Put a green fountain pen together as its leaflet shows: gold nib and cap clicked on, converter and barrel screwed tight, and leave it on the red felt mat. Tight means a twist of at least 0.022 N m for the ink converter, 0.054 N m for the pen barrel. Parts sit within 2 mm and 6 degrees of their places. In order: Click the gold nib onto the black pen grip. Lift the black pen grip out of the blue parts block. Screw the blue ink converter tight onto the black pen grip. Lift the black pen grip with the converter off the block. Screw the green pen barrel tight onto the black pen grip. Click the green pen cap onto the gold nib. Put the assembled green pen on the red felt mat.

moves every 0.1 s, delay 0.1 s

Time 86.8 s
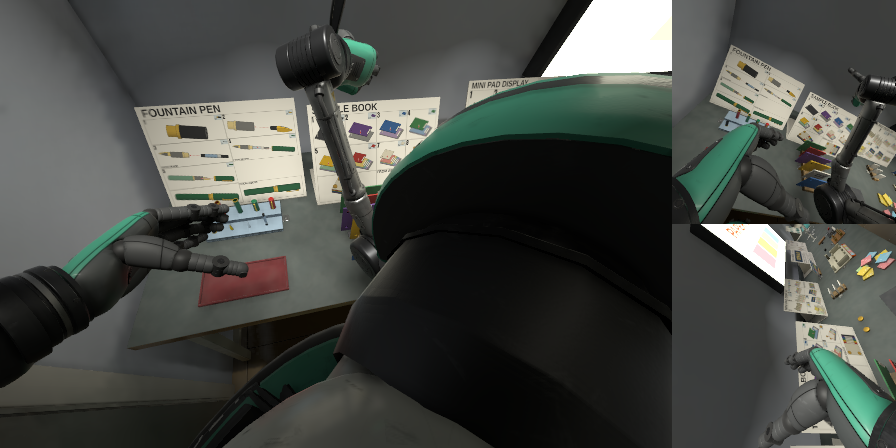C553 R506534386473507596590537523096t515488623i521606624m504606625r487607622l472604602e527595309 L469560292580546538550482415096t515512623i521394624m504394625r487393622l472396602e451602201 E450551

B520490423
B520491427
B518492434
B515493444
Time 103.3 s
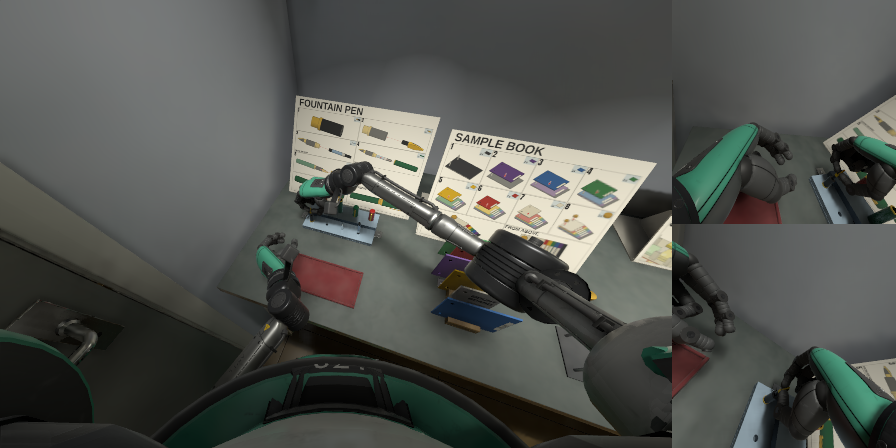C553 R481629360486599506409485538000t517537606i519554608m507545564r490543557l478542552e567577290 L469624332526549583595500470020t515470624i524436626m506435625r490460566l479461560e433600214 E501550

R500502500
hold
R500501500t501504498
hold
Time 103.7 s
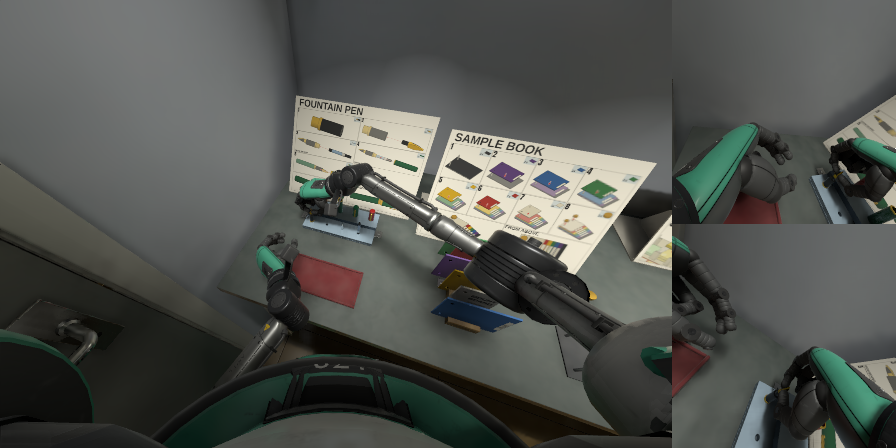C553 R481629361486599506409485538000t517537606i519554608m507545564r490543557l478542552e567577290 L469624332526549583595500470020t515470624i524436626m506435625r490460566l479461560e433600214 E501550

hold
hold
R500500500t501509495i501493496m500500501r500499501l501499501
R500501500t502514491i502488492
R500502500t503518489i503485490
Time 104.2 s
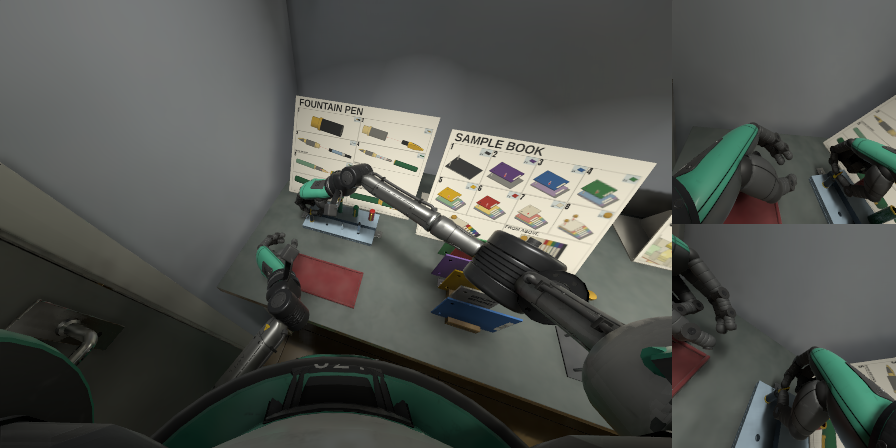C553 R481630361486599506409485538000t518537606i519554608m507545564r490542557l478541552e567577290 L469624332526549583595500470020t515470624i524436626m506435625r490460566l479461560e433600214 E501550

R500503500m500500499r500501499l500501499
R500503500i503484489
R500503500t503518488r500501498
R500503500m500500499l500500499
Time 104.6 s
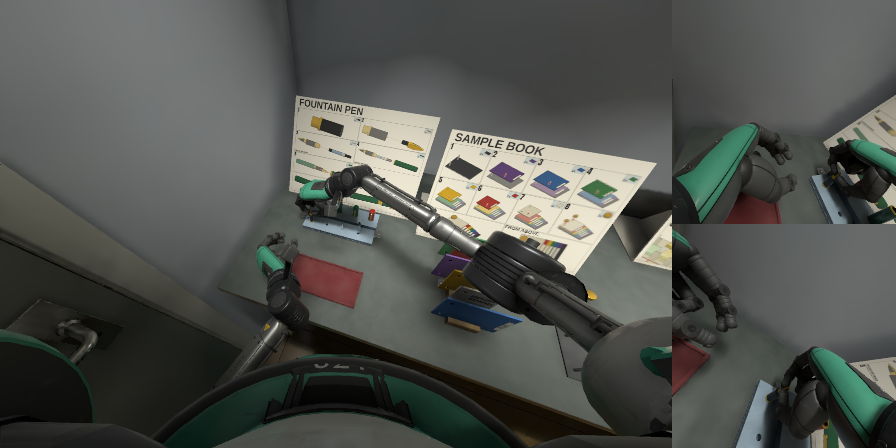C553 R481631361486599506409485538000t518537607i519554608m507545564r490543557l478542552e566577289 L469624332526549583595500470020t515470624i524436626m506435625r490460566l479461560e433600214 E501550

R501504500
R501506500
R501507500
R501509500 L500500501
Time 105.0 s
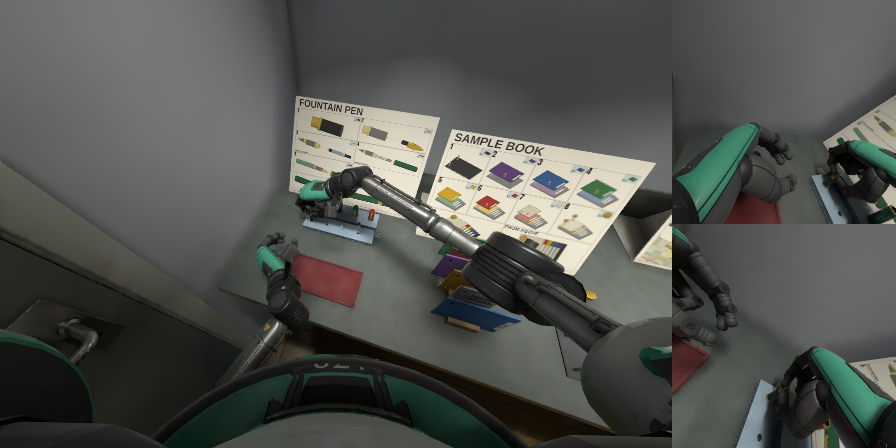C553 R481631361486599506409484538000t518537606i519554608m507545563r490543556l478542551e566577290 L469623332526549583595500470020t515470624i524436626m506435625r490460566l479461560e433600215 E501550

R501511500
R501512499
hold
R501511499
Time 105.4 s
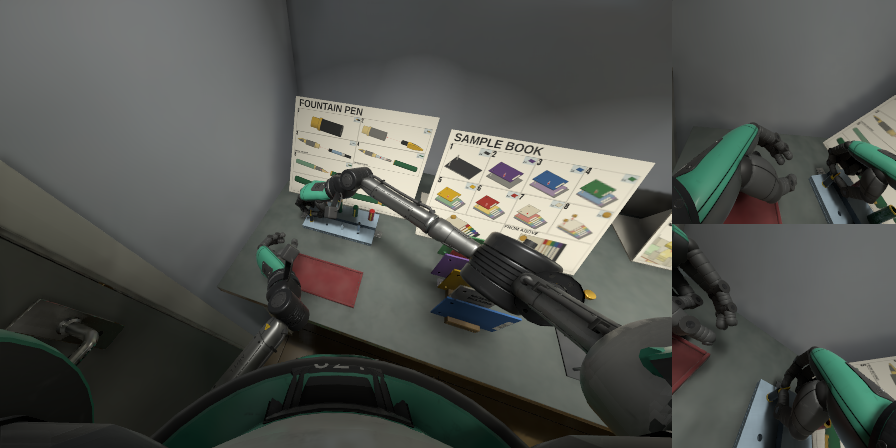C553 R481632361486599507409484538000t518537606i519554607m507545563r490543556l478542551e566578290 L469623332526549583595500470020t515470624i524436626m506435625r490460566l479461560e433600215 E501550

R501511500t502518490
hold
hold
R501508499
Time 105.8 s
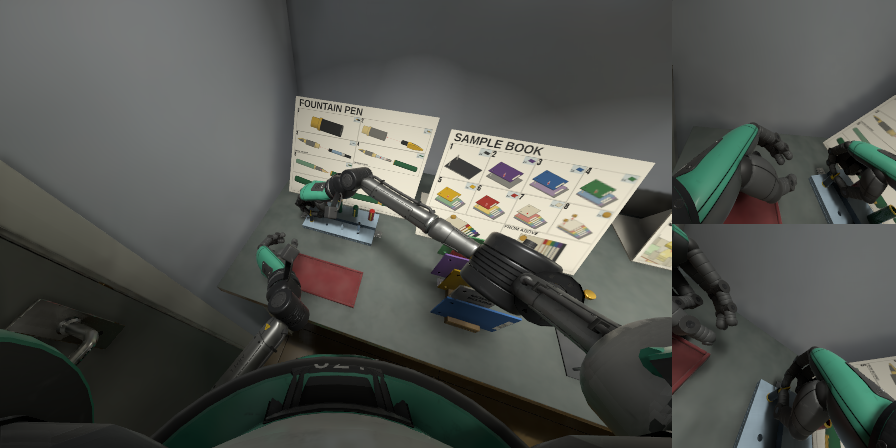C553 R480632361486599507409484538000t518537605i519554607m507545563r490543556l478542551e566578290 L469623332526549583595500470020t515470624i524436626m506435625r490460566l479461560e433600215 E501550

R501505499
R501503500e502497502
R501500500e502497503
R501498500
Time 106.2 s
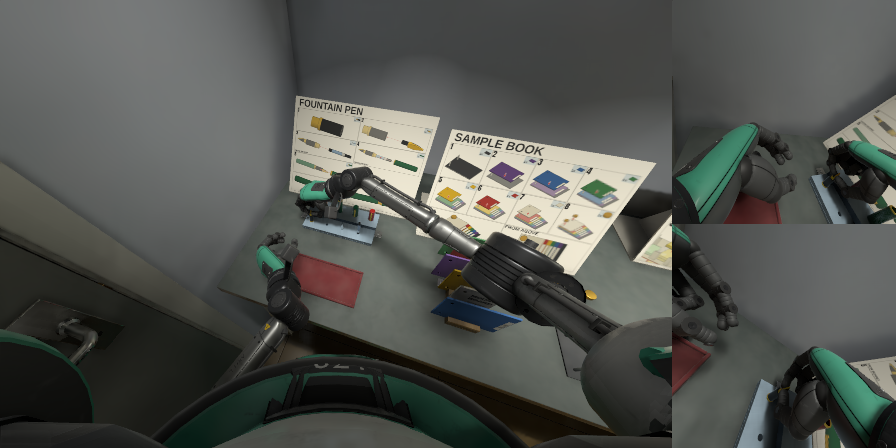C553 R481632361486599506409485538000t518537606i519554608m507545563r490543556l478542551e566577290 L469623332526549583595500470020t515470624i524436626m506435625r490460566l479461560e433600214 E501550

R500497500
R500496500
hold
R500498500
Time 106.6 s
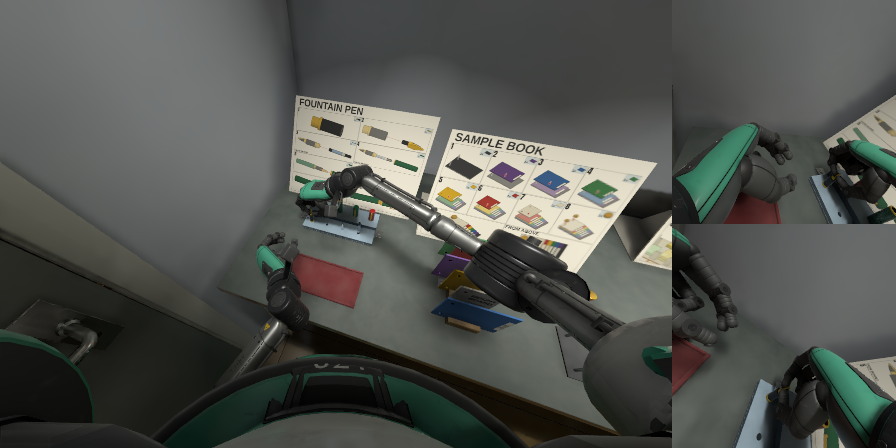C553 R481631361486599506409485538000t517538607i519554608m507545563r490543556l478542551e567577290 L469623332526549583595500470020t515470624i524436626m506435625r490460566l479461560e434600214 E501550

hold
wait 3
R500501500
R500502500499500500500
R500503500
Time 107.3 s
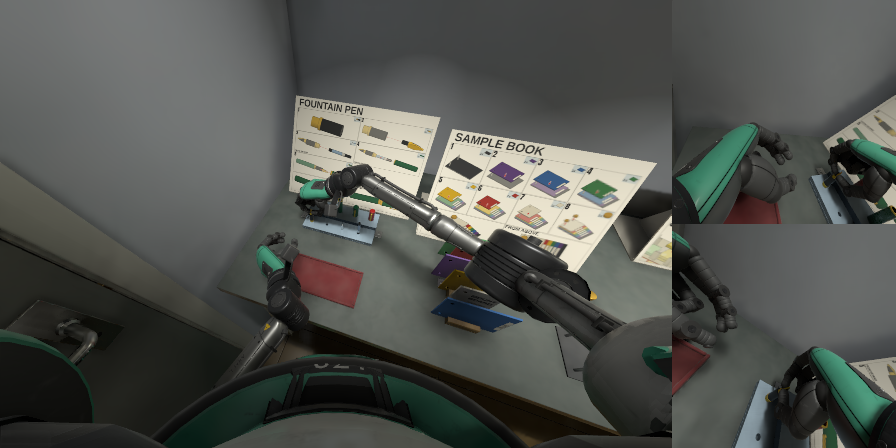C553 R481631361486599506409485538000t517538607i519554608m507545563r490543556l478542551e567576290 L469623332526549583595500470020t515470624i524436626m506435625r490460566l479461560e434600214 E501550

R500503500
hold
hold
Rt502513492i503487492
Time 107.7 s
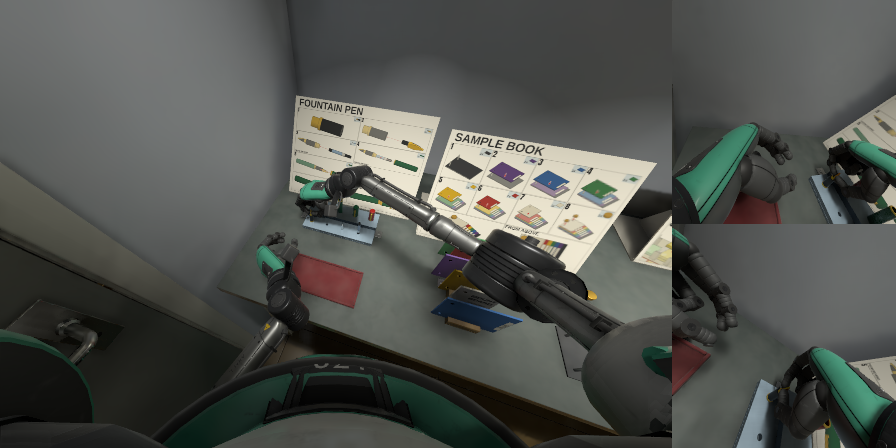C553 R481631361486599505409485538000t517538607i519554608m507545563r490543556l478542551e567577290 L469623332526549583595500470020t515470624i524436626m506435625r490460566l479461560e434600214 E501550

Rt501505498i501495498
Rt500499500i500501500
Rt500498500
Rt500498500i500503500
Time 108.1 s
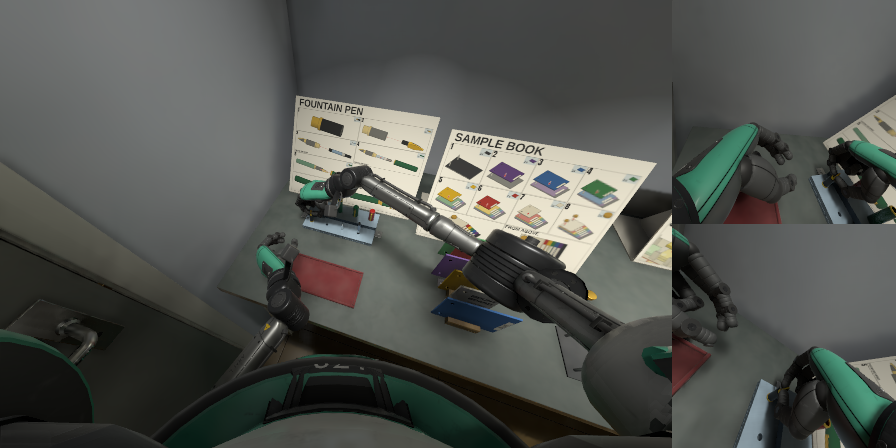C553 R481631361486599505409485538000t517536607i519555608m507545563r490543556l478542551e567577290 L469623332526549583595500470020t515470624i524436626m506435625r490460566l479461560e434600214 E501550

Rt500497500i500503500
Rt500494500i499507500m500500502r500499501l500499501
Ri499507500m500499506r500497503
Rm500498507r500498506l501498505
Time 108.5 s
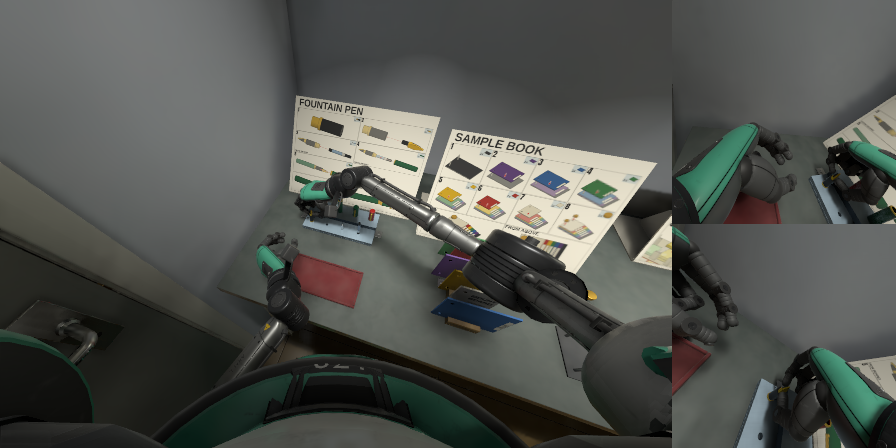C553 R481632361486599505409485538007t517531607i518561608m507544565r490541557l478541552e567577290 L469623332526549583595500470020t515470624i524436626m506435625r490460566l479461560e434600214 E501550

Rt500499500m500499507r500499504l501499504
R500498500m499500505r500500503
R500494499499500498500m499501504r500500502l501499503
R501489499498500496500
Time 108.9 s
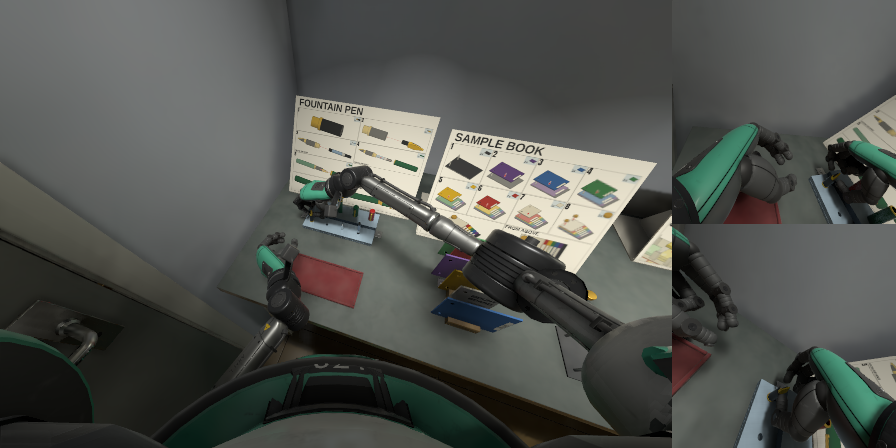C553 R481631360487599505409486538008t517530607i518564608m506543573r490540562l479539556e567576290 L469623332526549583595500470020t515470624i524436626m506435625r490460566l479461560e434600214 E501550

R501485498496500492500r500500502l500499503
R501486497495500489500r500500502l500500502
R500490497496500492500r500500502
Rr500500502
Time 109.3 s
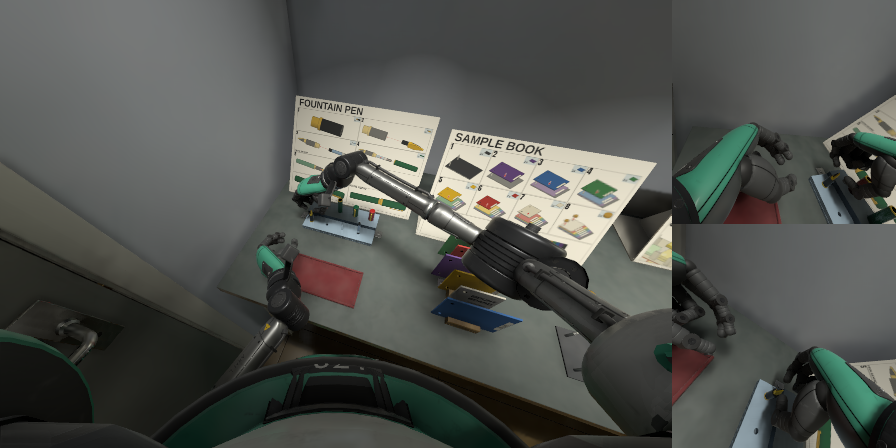C553 R482626359499600499408499539009t517530607i518564608m506544574r490540564l479539559e565572294 L469623332526549583595500470020t515470624i524436626m506435625r490460566l479461560e434600214 E501550

hold
Rl500500501
hold
Rt500499501i499501502m500500501
Rt501494508i499509510m500501509
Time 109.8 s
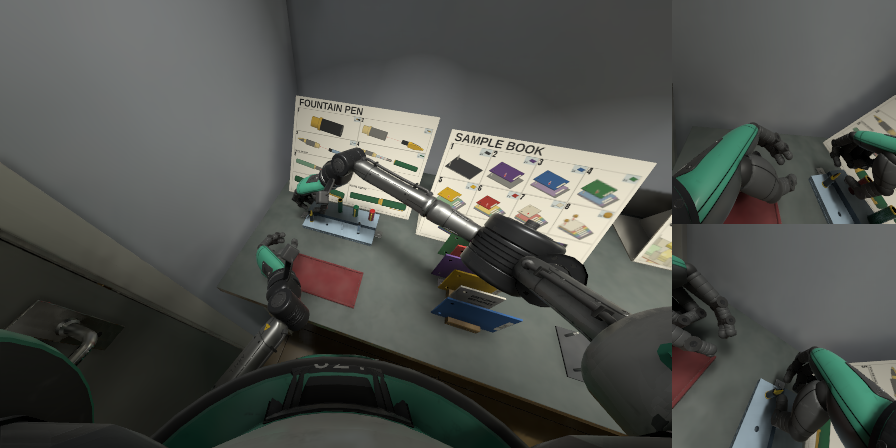C553 R482626359499600499408499539009t517530607i518564608m506544574r490540566l479539560e565572294 L469623332526549583595500470020t515470624i524436626m506435625r490460566l479461560e433600214 E501550

Rt501480516i499524516m499514535
Rt499467517i502535514m499537548
Rt499468510i505531506m499557540
Rt498476501i505515501m500544519
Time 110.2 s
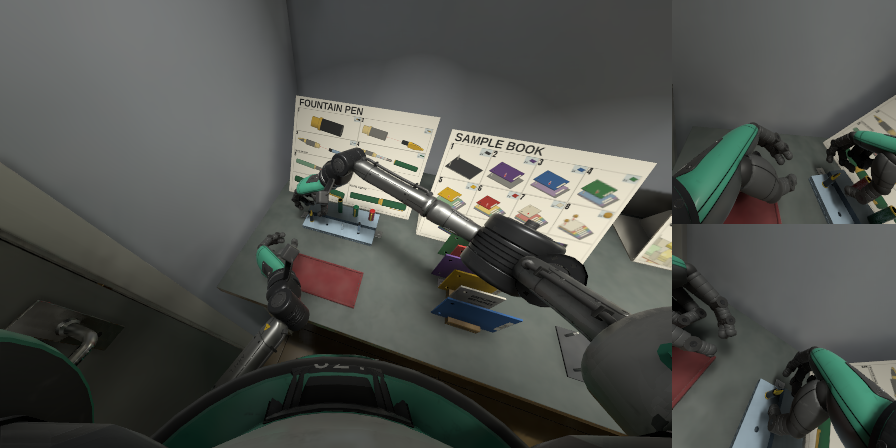C553 R482626359499600499408499539059t517505625i518595626m505564616r490540566l479539560e565572294 L469623332526549583595500470020t515470624i524436626m506435625r490460566l479461560e434600214 E501550

Rt498488497i505506498m502527502
Rm502513499
Ri502503499
hold
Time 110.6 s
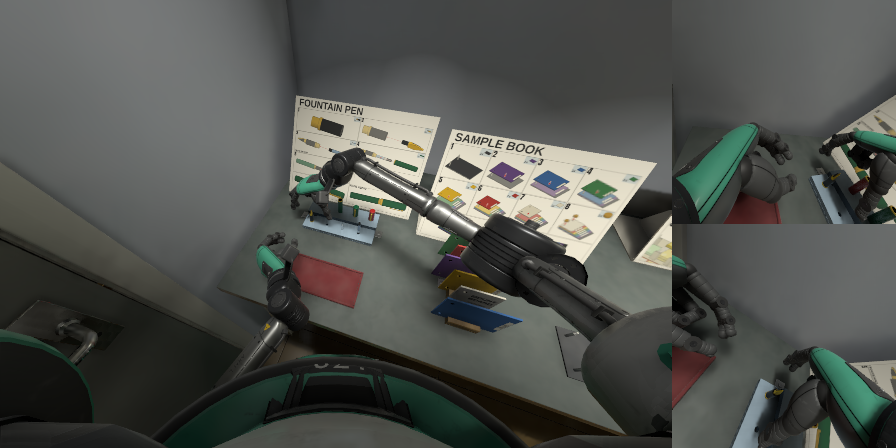C553 R482626359499600499408499539096t515488623i523605624m506604625r490540566l479539560e565572294 L469623332526549583595500470020t515470624i524436626m506435625r490460566l479461560e434600214 E501550

hold
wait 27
Rt500503501i500498501m500499500
Rt500511501i500489501m500493500
R499500500t500517501i500484501m500488500
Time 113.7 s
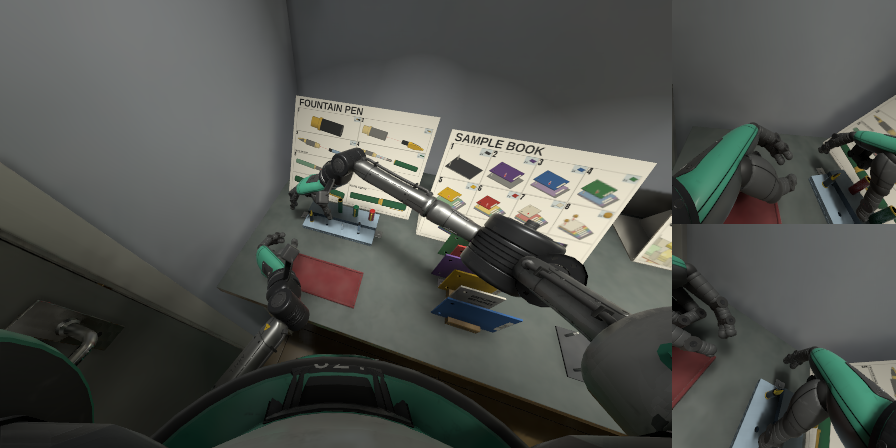C553 R482626359499600499408499539096t515491624i524603625m506604625r490540566l479539560e565572294 L469623332526549583595500470020t515470624i524436626m506435625r490460566l479461560e434600214 E501550

R499501500m500487500
Rt500512500i500490500m500487500
Rt500513500i500489500m500488500
R500501500t500514500i500487500m500488500
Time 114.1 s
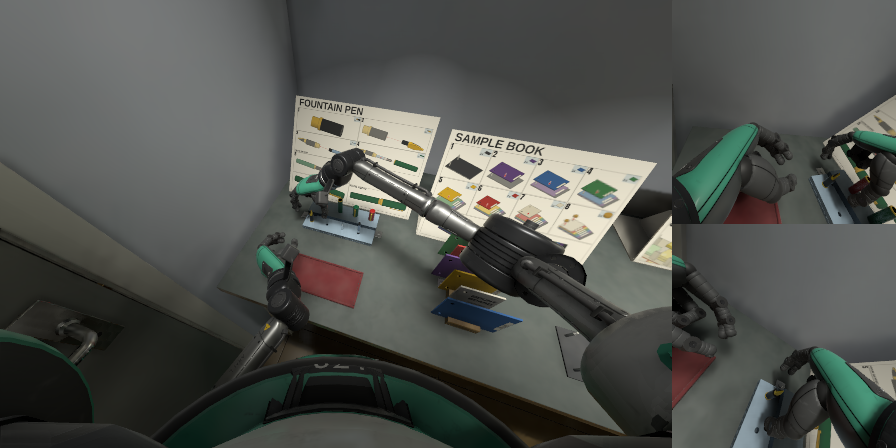C553 R481626359499600499408499539067t515506624i524588625m506590625r490540566l479539560e565572294 L469623332526549583595500470020t515470624i524436626m506435625r490460566l479461560e434600214 E501550

Rt500512500i500488500m500488500
R500501500t500510500i500488500m500488500
Rt500509500i500488500m500488500
R501501500t500508500i500495500m500488500
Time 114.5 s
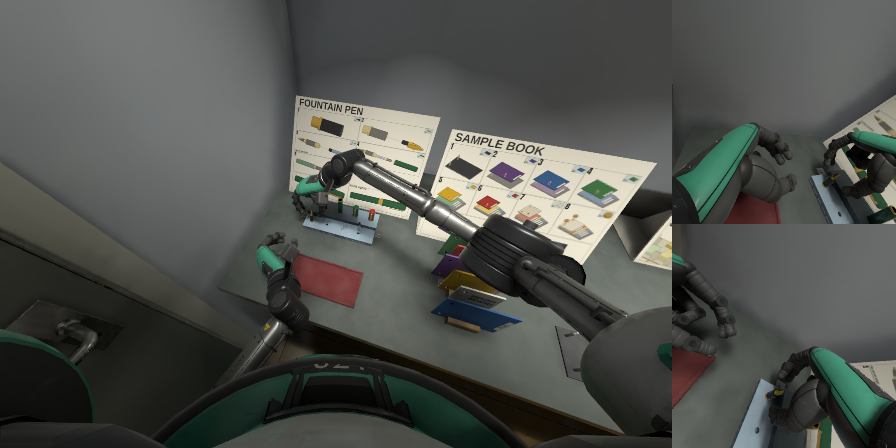C553 R481627359499600499408499539038t515521624i524572625m506575625r490540566l479539560e564572294 L469623332526549583595500470020t515470624i524436626m506435625r490460566l479461560e434600214 E501550

Rt500504500i500495500m500495500
R500501500t500502500i500497500m500495500
Rt500499500i500499500m500499500
R500501500t501506499i500497499m500496499r500500499l500501499
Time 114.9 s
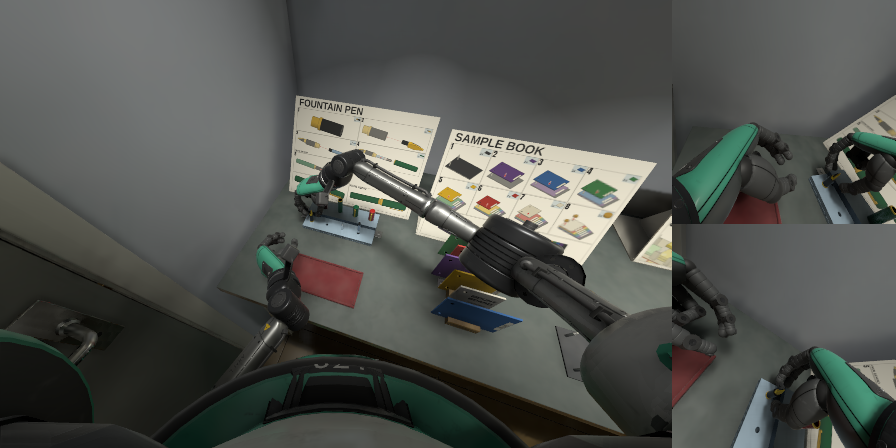C553 R481627359499600499408499539024t515527624i524566625m506566625r490540566l479539560e564572294 L469623332526549583595500470020t515470624i524436626m506435625r490460566l479461560e434600214 E501550

R500503500t500501500i500499500m500499500r500500501l500501500
R500505500t500504499i500497499m500498499r499500500
R500506499t500509498i499495499m500496499r500500498l501500498
R500505500t500501500i500499500m500499500r499500500l501500500
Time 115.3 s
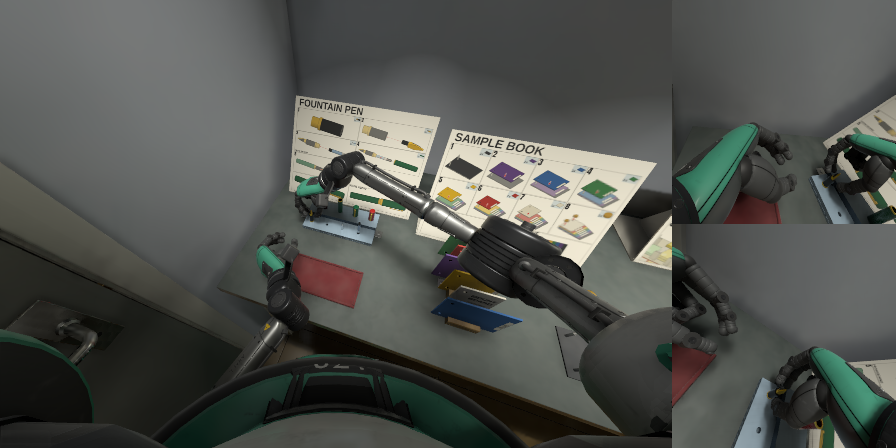C553 R481628359499600499408499539019t515530624i524564625m506564625r490540566l478540560e564572294 L469623332526549583595500470020t515470624i524436626m506435625r490460566l479461560e434600214 E501550

R500505500t500504499i500499500m500498500r500500499l500500499
R500505500t500495501i501504501m500503501r500500502l500500501
R500506500t500496501
R500506500r500500501
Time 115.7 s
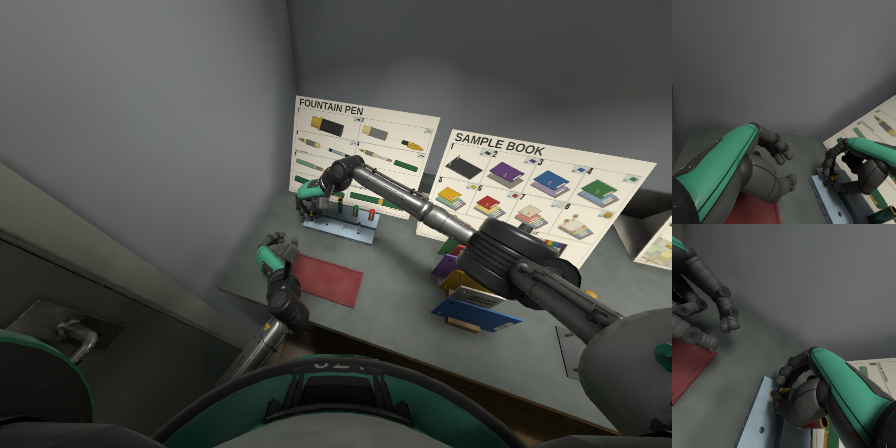C553 R482631359499600499408499539018t515531623i524564625m506564625r490540566l479539559e563573293 L469623332526549583595500470020t515470624i524436626m506435625r490460566l479461560e434600214 E501550

R500506500
R500506499
hold
hold
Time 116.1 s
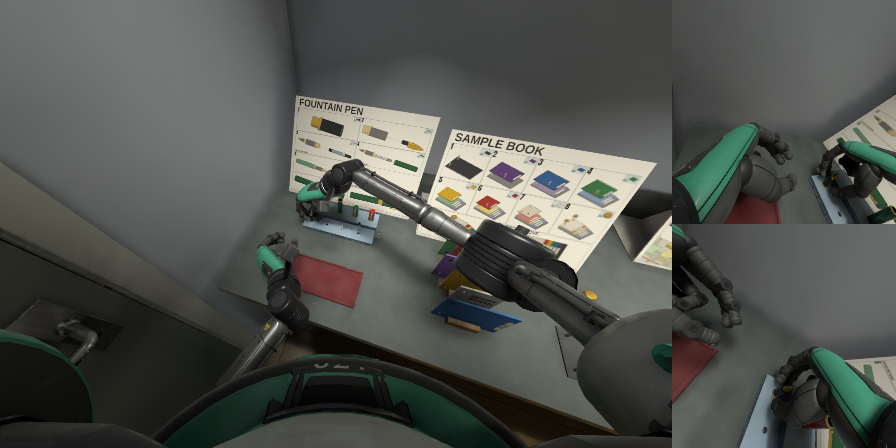C553 R482633359499600499408499539021t515529624i524565625m506565625r490540566l479539559e563574293 L469623332526549583595500470020t515470624i524436626m506435625r490460566l479461560e434600214 E501550

hold
Rt500502500i500497500m500498500
Rt500505500i500495500m500496500
Rm500496500
Rt500504500i500495500m500496500
Rt500504500i500495500m500496500
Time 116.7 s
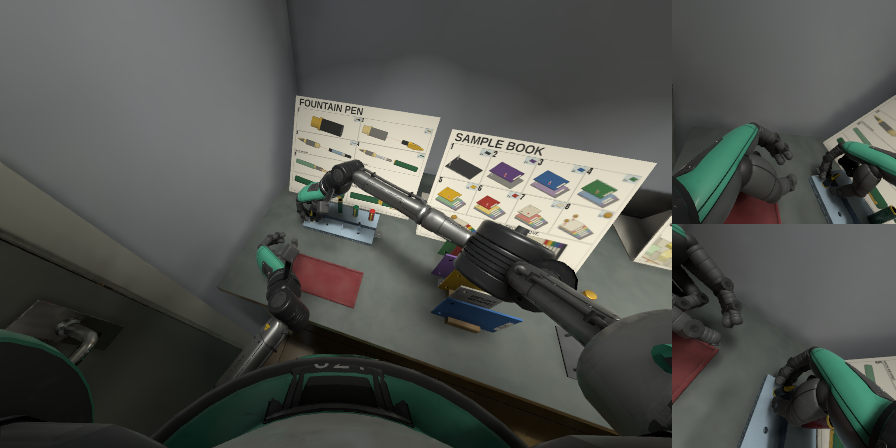C553 R482633359499600499408499539012t515533624i524560625m506561625r490540566l479539559e563574293 L469623332526549583595500470020t515470624i524436626m506435625r490460566l479461560e434600214 E501550

Ri500495500m500495500
Rt500504500i500495500m500495500
Rt500499500i499494500m499500500
R500500500t500503499i499498499m500499499
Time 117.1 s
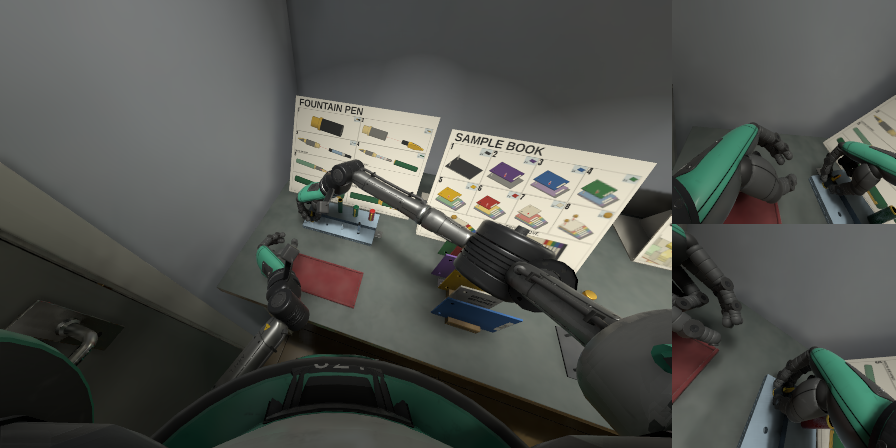C553 R482633359499600499408499539006t515535625i524556626m506557626r490540566l479539559e563574293 L469623332526549583595500470020t515470624i524436626m506435625r490460566l479461560e434600214 E501550

Rt501509497i499497498m500496498r500500498l500500499
Rt501512496i499498498m500495498r500500497l501500497
Rt501510497
Ri499496499m499494498r500500497
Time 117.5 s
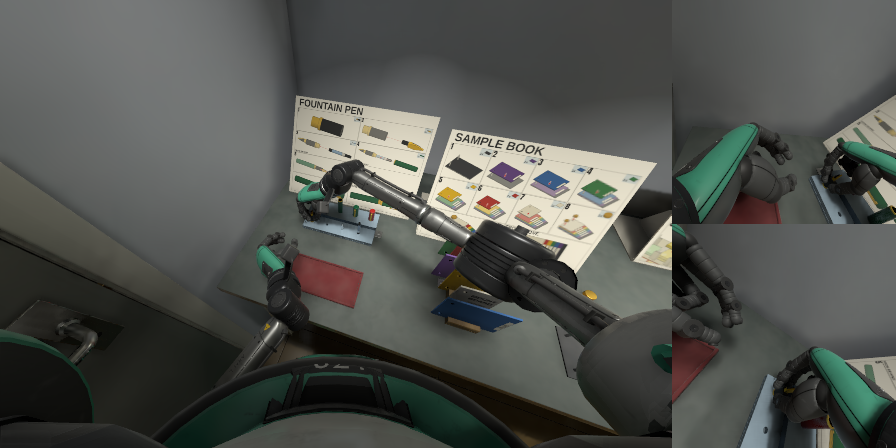C553 R482633359499600499408499539003t516538624i524555625m506557625r490540564l479540558e563574293 L469623332526549583595500470020t515470624i524436626m506435625r490460566l479461560e434600214 E501550

Rr500500497l501500498
Rt500507498l500500498
Rr500500497l500500498
Rl500500498
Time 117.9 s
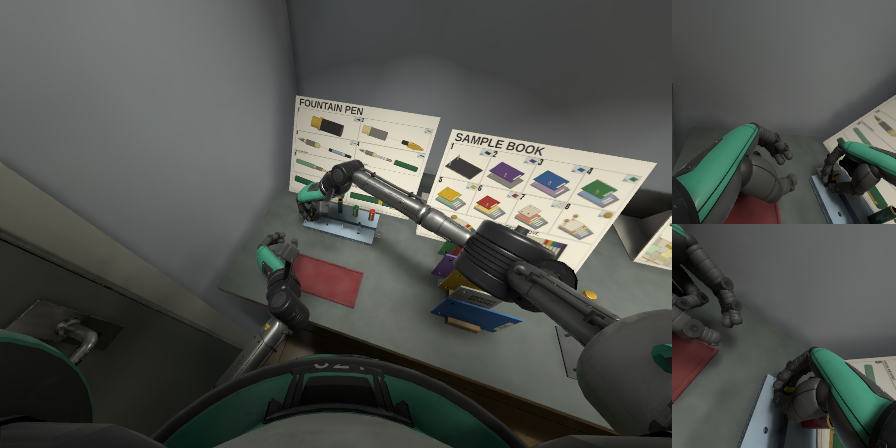C553 R482633359499600499408499539003t516537624i524554625m506556625r490540561l479540555e563574293 L469623332526549583595500470020t515470624i524436626m506435625r490460566l479461560e434600214 E501550

Rt500509497r500501497l500501498
R500497500 L505500500
R500493500 L515501500499501500500
R502485499r500501498l500501498 L529502500499503500500e509505512
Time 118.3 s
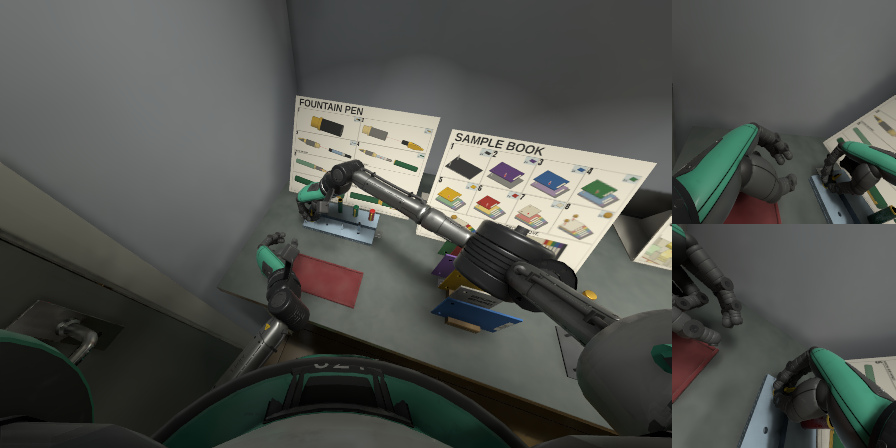C553 R481633359499600499408499539003t515538624i524554625m505556625r490540558l478541553e563574293 L471624332526549583595500470020t515470624i524436626m506435625r490460566l479461560e435601215 E501550

R507477497500499500500 L541503501500504500500e510506520
R516470495500497500500 L548504501500504501500e517506520
R524465493500495500500i499496498m500494497r500502499 L551503501499504500500e526505516
R533469490500493500500t500510497i499495498m500493497 L551504503499505500500
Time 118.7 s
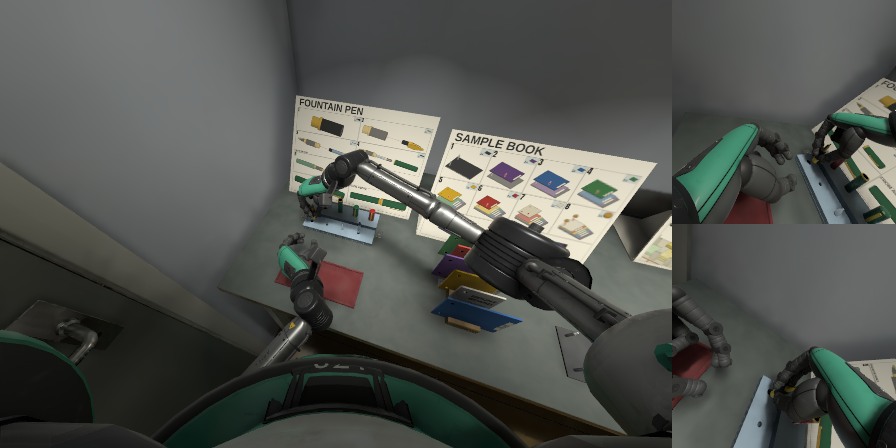C553 R486623358499600499407499537003t515538624i524554625m505557625r490541556l478541551e571571293 L488625333530550581594500465020t515470624i524436626m506435625r490460566l479461560e442603222 E501550

R539478486499491500500t500512496m500493496 L550505508500506500500
R544487485499491500500t501513496i498494498m500493497r499501500 L547507516500507500500e523503529
R546494484499491500500 L544509523499507500500e517502538
R546497485499491500500 L536508526499506500500e516500536
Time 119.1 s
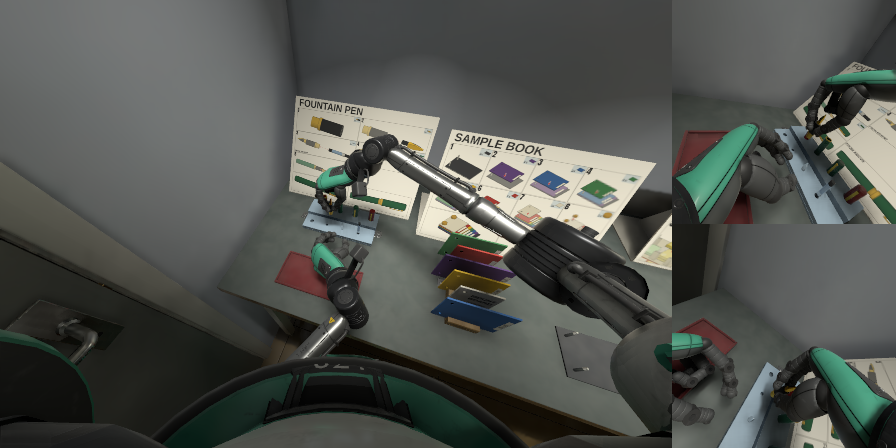C553 R501614353499600500403499526002t515538624i524553625m506556625r490543556l478541551e586570289 L507627337536550579591500458020t515470624i524436626m506435625r490460566l479461560e452604233 E501550

R544500486499490500500 L525506523499505500500e513498529
R533502489499492500500 L515503517e506497523
R517506493 L508502512500501499500e502497519
R504506498 L504501508e500498514
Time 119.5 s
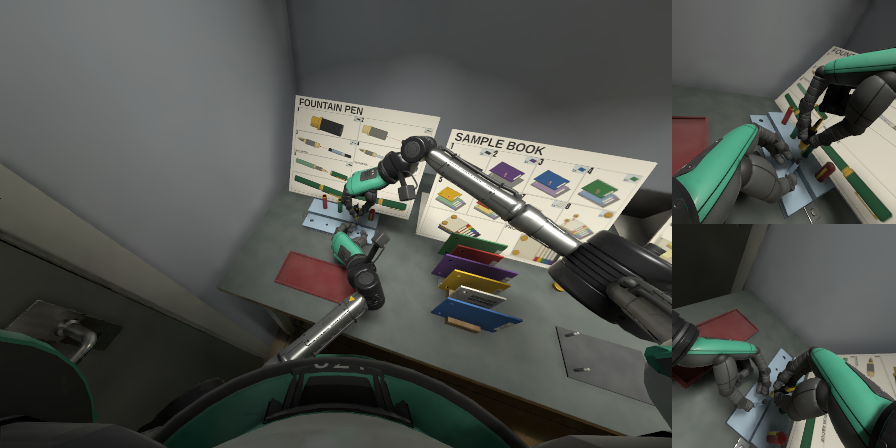C553 R517615348498600500401499515002t515539624i523554625m506557626r490543556l478541551e595570283 L517630346540550576588500453020t515470624i524436626m506435625r490460566l479461560e455603244 E501550

R500504501t501508497i499496498m500494497 L501501505e497499510
Le495499508
hold
Ri499496499m500495498 Le496499506
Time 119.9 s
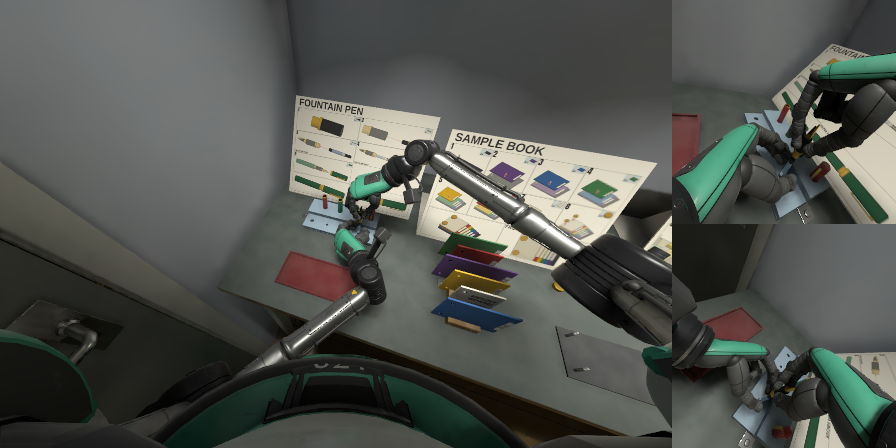C553 R517616348499600499401499515002t515538624i523554625m506556625r490543556l478541551e595570283 L518630348541550576588500453020t515470624i524436626m506435625r490460566l479461560e455603246 E501550

R500500499
hold
hold
hold
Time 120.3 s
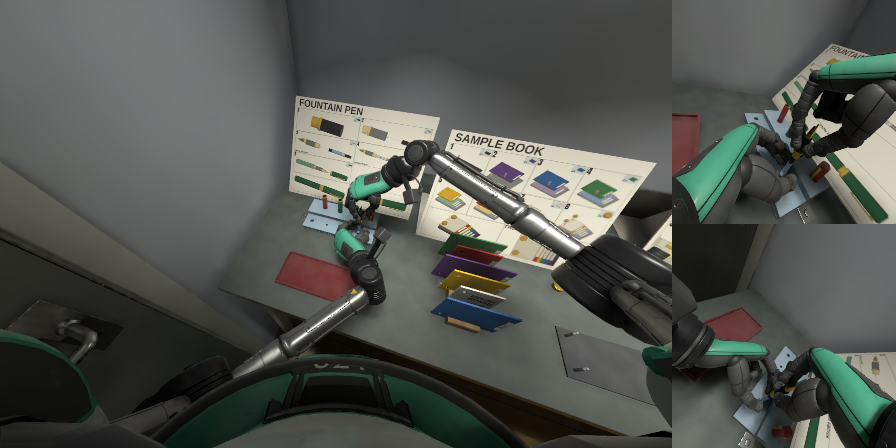C553 R517616348499600499401499515002t515538624i524554625m506557626r490543556l478541551e595570283 L518630348541550576588500453020t515470624i524436626m506435625r490460566l479461560e454603248 E501550

L499499500t500495500i500506500m500505500
L499499501
Li500506500m500506500
Lt500496500i500507500m500506500
L500500500t500496500i500506500m500505500
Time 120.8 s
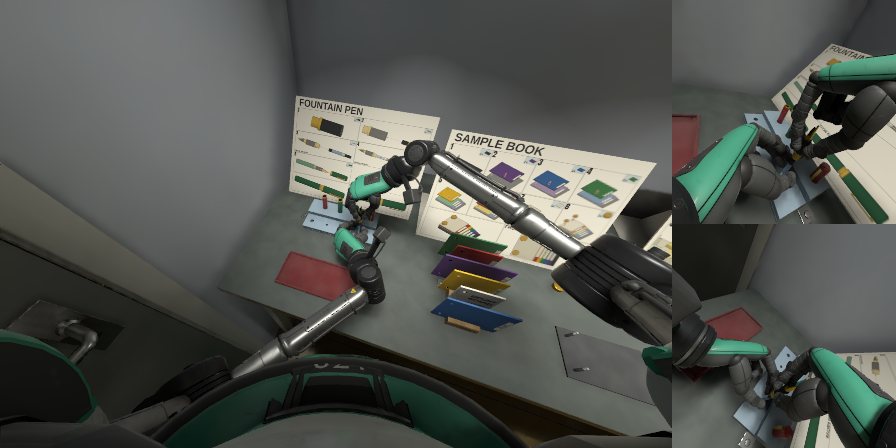C553 R517616348499600499401499515002t515538624i524554625m506557626r490543556l478541551e595570283 L518630348541550576588500453009t515466624i524442626m506441626r490460566l479461560e453602248 E501550

Lt500496500i500507500m500506500
Lt500499500m500506499
Lt500495498i499504498m500503498
Lt501488496i498505497m499504497r500500497l500500498
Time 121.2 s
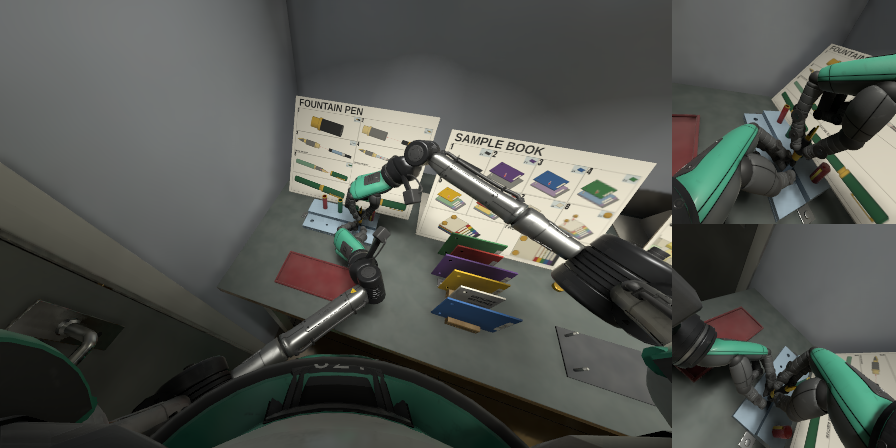C553 R517616348499600499401499515002t515538624i524554625m506557626r490543556l478541551e595570283 L518630348541550576588500453004t515465625i525448626m507446626r490460566l479461560e453602248 E501550

Lt502483494i498506497m499505497l501500497
Lr500500497
Lm500506497r500500497l501499497
Lt501486495r500500497
